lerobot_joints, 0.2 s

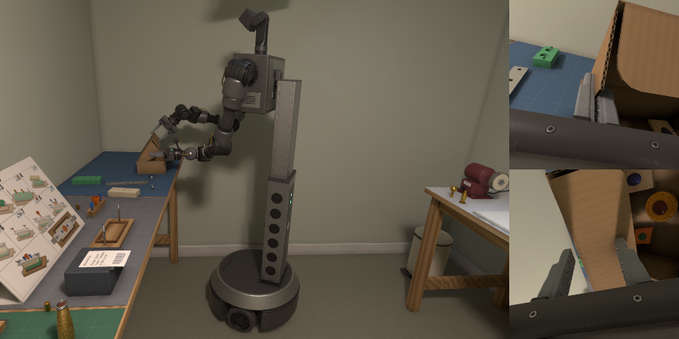R joints 31 -4 -37 83 -17 -62 122, 634 68 188, 62 38 -69, -62 -30 -73, 50. L joints 13 -6 -45 60 72 0 17, 586 186 114, 89 46 -1, 46 -89 -1, 2. Torso joints 940. Base. Camera -427 1624 596, 27 -91 -31, -95 -30 6
{"right_j1.pos": 30.7, "right_j2.pos": -4.0, "right_j3.pos": -37.3, "right_j4.pos": 83.0, "right_j5.pos": -17.2, "right_j6.pos": -62.1, "right_j7.pos": 122.3, "right_grip.pos": 46, "left_j1.pos": 13.1, "left_j2.pos": -6.0, "left_j3.pos": -45.1, "left_j4.pos": 59.5, "left_j5.pos": 71.9, "left_j6.pos": -0.4, "left_j7.pos": 17.2, "left_grip.pos": 2, "t1.pos": 940.2, "forward.pos": 0.0, "left.pos": 0.0, "turn_left.pos": 0.0}

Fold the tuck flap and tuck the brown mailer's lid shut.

{"right_j1.pos": 30.5, "right_j2.pos": -5.1, "right_j3.pos": -33.8, "right_j4.pos": 83.4, "right_j5.pos": -21.7, "right_j6.pos": -63.6, "right_j7.pos": 122.1, "right_grip.pos": 46, "left_j1.pos": 12.6, "left_j2.pos": -5.2, "left_j3.pos": -45.5, "left_j4.pos": 61.0, "left_j5.pos": 70.8, "left_j6.pos": -0.8, "left_j7.pos": 18.0, "left_grip.pos": 0, "t1.pos": 940.3, "forward.pos": 0.0, "left.pos": 0.0, "turn_left.pos": 0.0}
